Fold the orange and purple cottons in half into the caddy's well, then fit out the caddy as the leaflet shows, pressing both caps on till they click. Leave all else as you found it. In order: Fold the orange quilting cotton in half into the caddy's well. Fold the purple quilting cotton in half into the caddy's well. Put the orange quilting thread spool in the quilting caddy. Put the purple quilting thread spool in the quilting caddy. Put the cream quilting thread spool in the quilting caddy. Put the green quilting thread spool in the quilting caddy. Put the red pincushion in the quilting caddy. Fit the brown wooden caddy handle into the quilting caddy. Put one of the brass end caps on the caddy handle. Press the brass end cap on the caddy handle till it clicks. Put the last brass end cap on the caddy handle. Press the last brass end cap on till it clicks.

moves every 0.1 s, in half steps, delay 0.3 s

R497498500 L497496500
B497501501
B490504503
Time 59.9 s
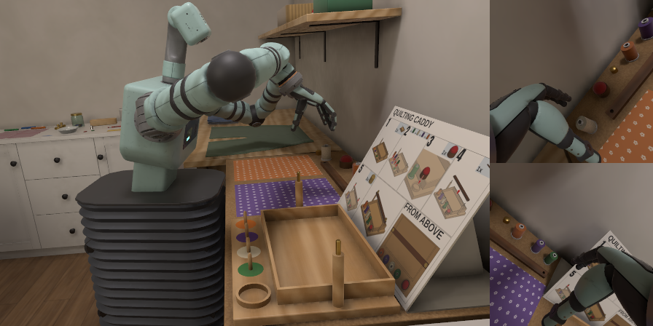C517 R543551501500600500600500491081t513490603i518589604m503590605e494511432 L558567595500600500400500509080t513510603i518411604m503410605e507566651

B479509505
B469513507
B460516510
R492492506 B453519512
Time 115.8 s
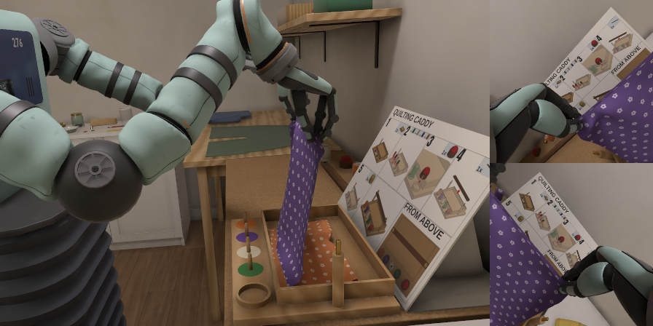C517 R530535403507600501598493517000t513532606i519543606m503544607e460531353 L528535454508600501401508492000t513467605i518457606m504460605e453529495

R543544502504500488500 L541544503501500487500
R546546502502500489500 L544546501500500490500
R547548504501500492500 L546548502500500490500
R544548504503500491500 L543548502500500490500
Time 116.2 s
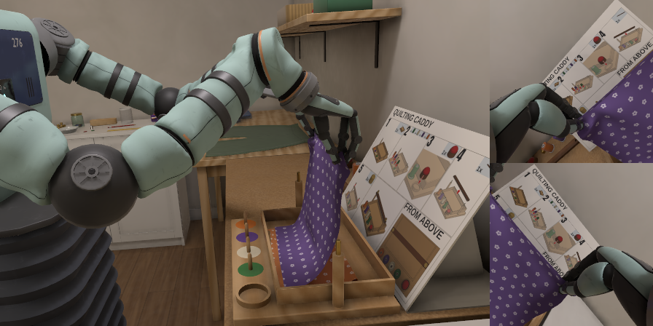C517 R540544403516599502597484517000t512532606i517543606m503544607e459532352 L538545454516599501402516492000t513467605i518457606m504460605e452530495

R528552502502500489500 L527552501500500490500
R507554500502500489500 L506552498500500490500
R473546499503500491500 L473546497500500490500
R446536496501500492500t502516495i500490496m501493497 L446538496500502490500
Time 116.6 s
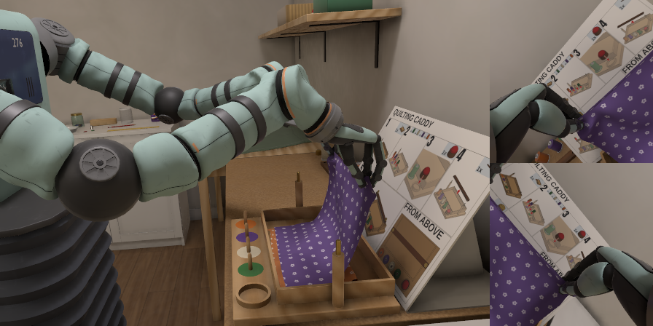C517 R551557404523597504596477516000t512532606i517543606m503544607e459531354 L549558455523597502403523492000t513467605i518458606m504460605e453530492

R438534495500500493500t502515496i500491497 L437534497500500493500e458542527
R439538496501500494500t502516495i499490496 L442536497501500494500
R447540498502500496500t501517495m501492496 L449540497501500494500
R454542498502498496500t501515495e466530480 L454540498499500496500
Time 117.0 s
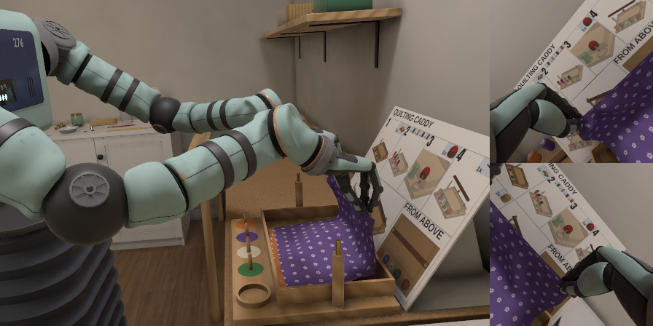C517 R545568404529596504594470516000t512532606i518543606m503544607e451541350 L543568454530595502405530492000t513467605i518458606m504460605e445539496

R459540497t501512496i500492497m500494497 L459538497500500497500
R464532498500500497500t501510497 L464534498500500497500
R477516499 L477518499
Rt501511497
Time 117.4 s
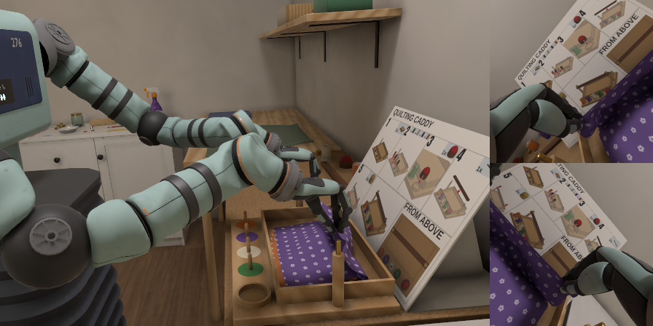C517 R534577403533594506593467516000t512533606i517544606m504544607e443549346 L532577454533594502406533492000t513467605i518458606m504460605e437547499

hold
R500498500 L500498500
hold
hold
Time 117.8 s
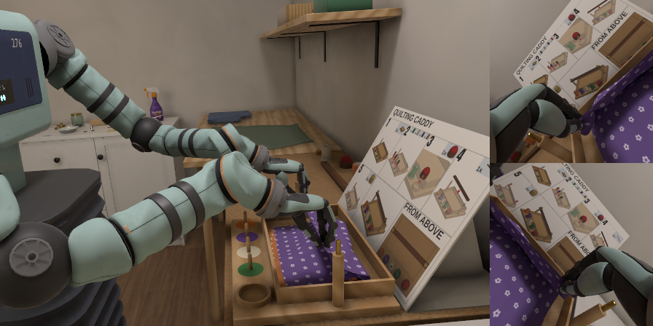C517 R530580403534594506593466516000t512532606i518544606m503544607e440551345 L528581454534594503406534492000t513467605i518458606m504460605e434549499

hold
hold
L500496500
L500496500
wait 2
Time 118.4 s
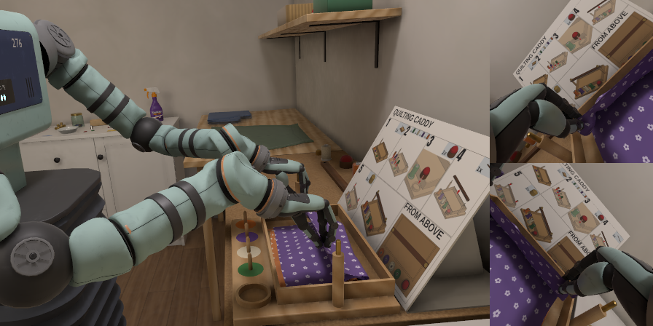C517 R531581403534594506593466516000t512532606i518544606m503544607e440551345 L529581454534594503406534492000t513467605i518458606m504460605e435548499

R487508499499500498500 L487506499
R476520497500500497500 L477518499500500497500
R470522499 L473522499
R470524499500500497500 L470524499500500497500
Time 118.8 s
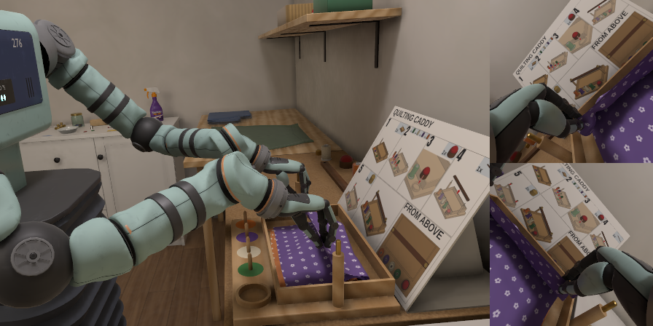C517 R530581403534594506593466516000t512532606i518544606m503544607e440551345 L529581453534594503406534492000t513467605i518458606m504460605e435548499

R472526498 L470524499500500497500
R473524499500500497500 L473524499e482508505
R473524499 L474524498500500497500e485508506
R476520500500500497500i499493497 L477520499i499509496m500502498
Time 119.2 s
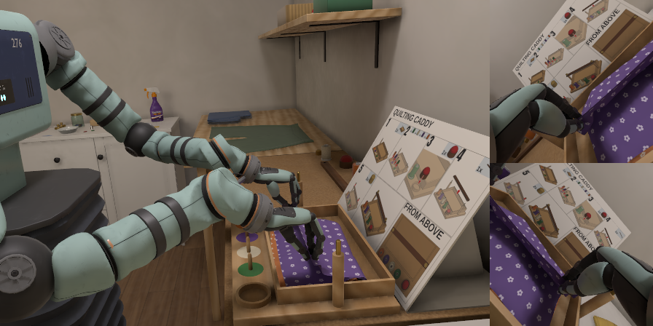C517 R524588403535593506592464516000t512532606i518544606m503544607e433555344 L522587453536593503407536493000t513467605i518458606m504460605e428553500

R484512499t501506498i499498499m501499498 L486512500t500493497i499504498m499498499
Rt500496499i500507500m501508499 L494500499t500504499i500493500m499489500
Rt500489499i500513500m501514500 Lt499512500i500486500m500484501
Rt500488499i500513499m500513499 Lt500513501i500485500m500485501
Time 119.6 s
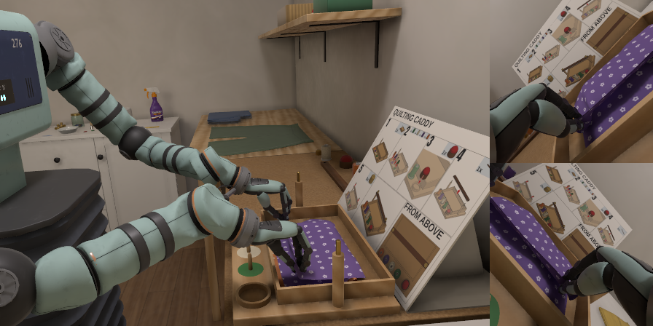C517 R519592403537593506591462516000t512532606i518544606m503544607e429558344 L518592453537593503408538493000t513467604i518457606m504459604e425554501

Li500490500
Rm500503499 Lt500504500
Ri500501500 Lm500499500
R497494500t500498500i500501500m500501500 L497494500t500501500i500499500m500499500
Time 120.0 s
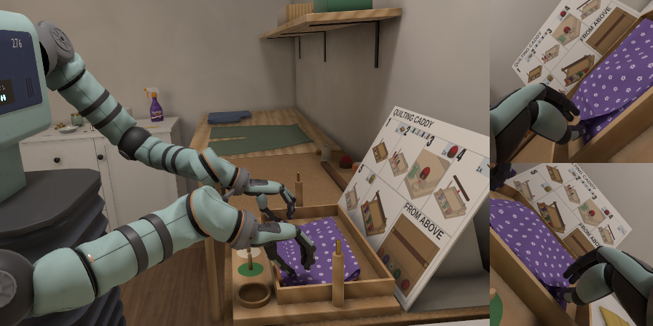C517 R519592403537593506591462516022t513522605i518557605m503557605e429558344 L518592453537593503408537493022t512478605i518443605m503443605e425554501

R492484499 L491484501t500502500m500499500
R484470499t500498500i500502500m500502500 L486472500t500502500i500498500m500498500
R481460501t500497500i500503500m500503500e498498490 L480462499t500503500i500497500m500497500
R478454500 L477454499
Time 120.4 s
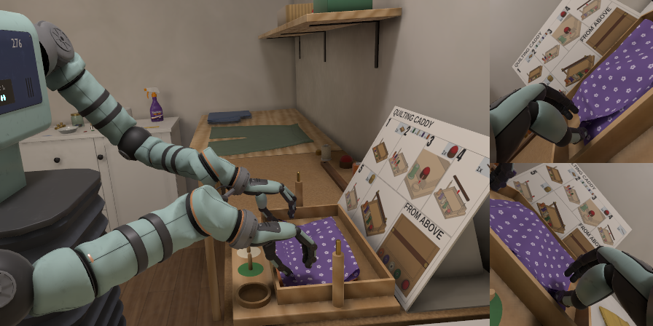C517 R519591402537593506591463516026t512520605i518558605m503558605e428558343 L517591453537593503408537493025t513480604i518442605m503442605e424554501

R476448497t500495500i500504500m500504500 L476446497t500505500i500496500m500496500
R474446491t500498500i500502500m500502500 L476442497t500502500i500498500m500498500
R472446478501504502500t500496500i500504500m500504500 L478446496500500503500t500504500i500496500m500496500e501498504
R471450462500508503500t500498500i500502500m500502500 L482452495499500506500t500502500i500498500m500498500
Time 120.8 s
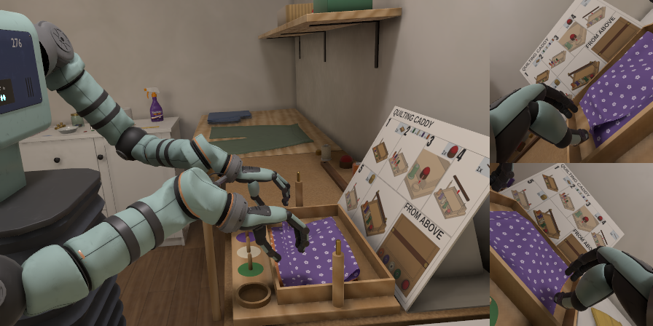C517 R514582402537593506591462516032t512517605i518562605m503562605e427558341 L513581453537593503408538493032t512483604i518438605m503438605e422555503

R468456437500512503500t500497500i500503500m500503500 L484456494500502507500t500503500i500497500m500497500
R466460416501516504500e466500458 L485460493500502510500
R464462406499516506500t500498500i500502500m500502500 L487462492499500513500t500502500i500498500m500498500
R464462403499518506500 L489462491499500513500t500502500
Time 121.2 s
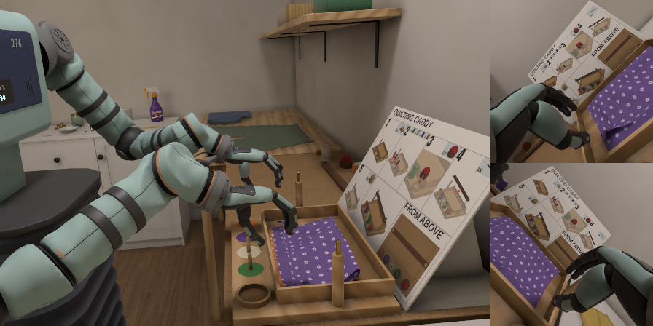C517 R508571394536593505593464511039t512514605i518565605m503565605e421559337 L509571452534594502406534493038t512486604i518435605m503435605e422555503

R464464403499518506500m500501500 L488462494499502513500
R465464405499518506500t501498500i500501500m500501500e464494459 L488462494499502513500i500499500m500499500
R465464405499518506500e467490460 L488464494499500513500
R465462405499518506500i500501500m500501500e465488464 L487462492499500513500t501501500i500498500m500499500
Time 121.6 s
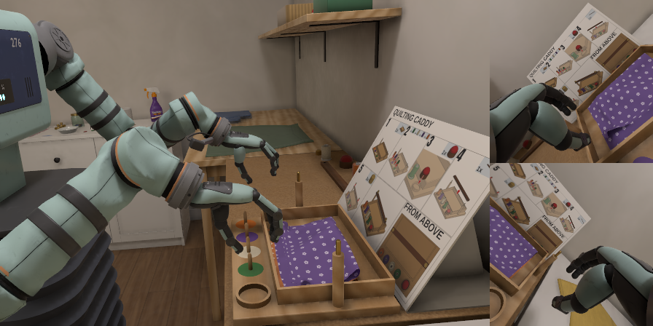C517 R500563373532595501595468499042t512512605i518567605m503567605e412559328 L506563451525597501403525494042t512488604i518433605m503433605e425555499

R464462403499518506500t500499500i500501500e466486465 L488462494499502513500
R465464408499518506500i500501500m500501500e469484466 L488464494501502512500t500501500m500499500
R469470421499516506500 L489468495500502510500t500501500e521492478
R476476438500512503500 L492474496499500508500e519488489
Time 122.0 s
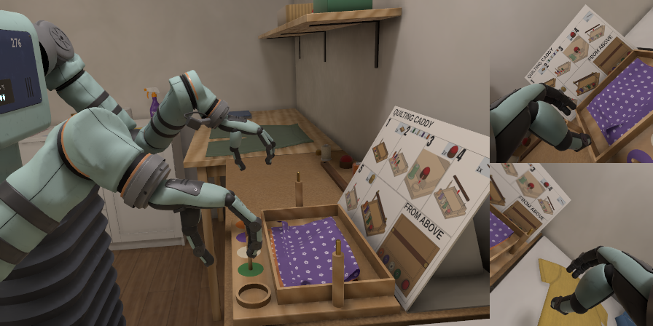C517 R493557355529596497595471488044t513511605i518567605m503568605e406557321 L504557449516599500402516494044t513489604i518432605m503432605e428555494

R486484466498508501500 L494486499501500504500e513492494
hold
hold
hold
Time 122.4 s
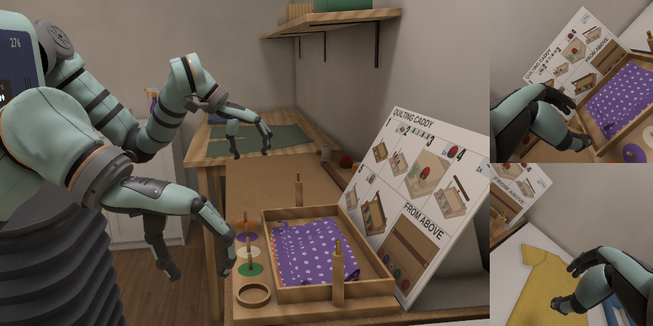C517 R487551338526597494594474479045t513510605i518568605m503568605e399553314 L502551448509600500401509496045t513490604i518431605m503432605e432553489

hold
hold
B501502497
B502509488
B504518476
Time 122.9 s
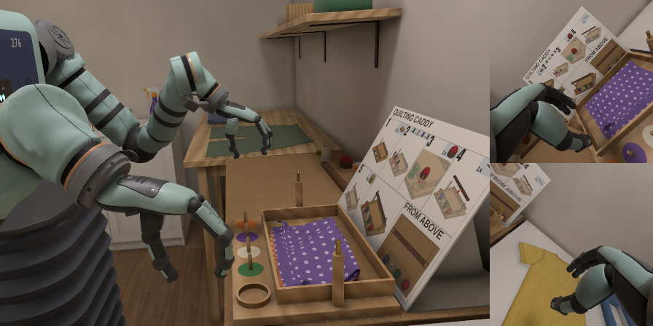C517 R487551338525597494594474478045t513510605i518568605m503568605e399554314 L502551448509600501401509496045t513490604i518431605m503432605e432553489

B507527463
B509535452
B511542442
B514547435
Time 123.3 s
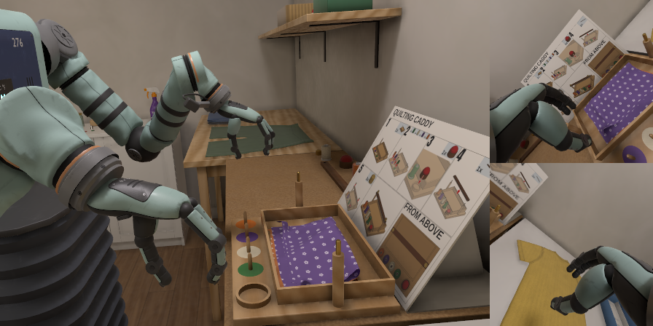C517 R484551337525597493593474474045t513510605i518568605m503568605e397554317 L503551446509600501400509499045t513490604i518431605m503432605e435553491

B515551430
B515553427
B516554425
B516553427
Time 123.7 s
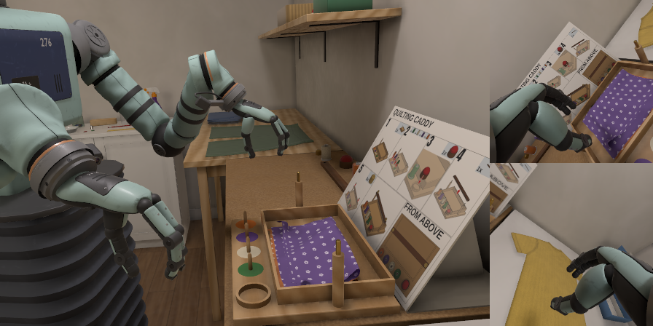C517 R474551340524596489587474459045t513510605i518568605m503568605e384554334 L511551444509600499402509516045t513490604i518431605m503432605e452553499

B515551430
R500498500 B513546436
B511540445
B509532456
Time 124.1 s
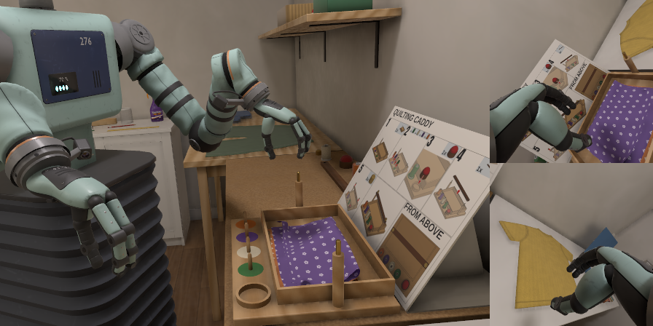C517 R460551346520596483574474439045t513510605i518568605m503568605e370554366 L522551438508600496409509540045t513490604i518431605m503432605e481553506

B506524467
B504515479
B502506491
hold
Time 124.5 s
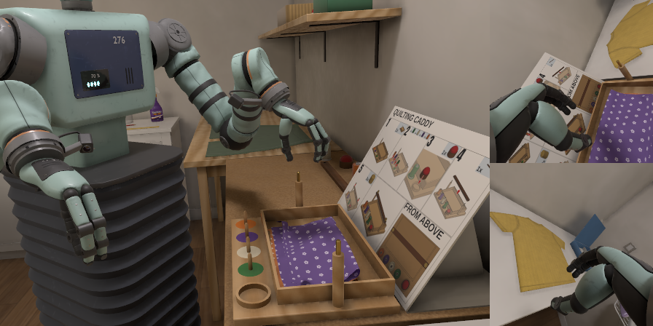C517 R453551352517596480564474428045t513510605i518568605m503568605e367554383 L529551432507600495416509554045t513490604i518431605m503432605e496553506

hold
hold
hold
hold
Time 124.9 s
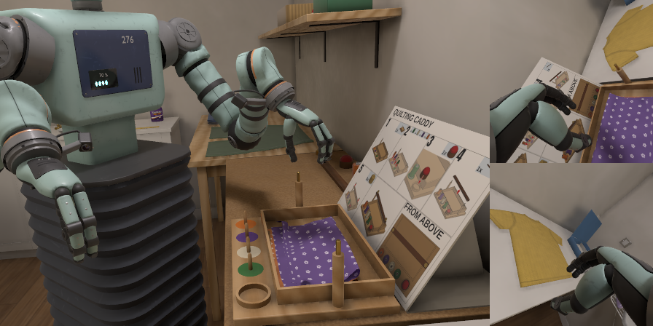C517 R451551352516597480562474426045t513510605i518568605m503568605e366554385 L529551430508600495418509556045t513490604i518431605m503432605e498553505

hold
hold
L498496501
hold
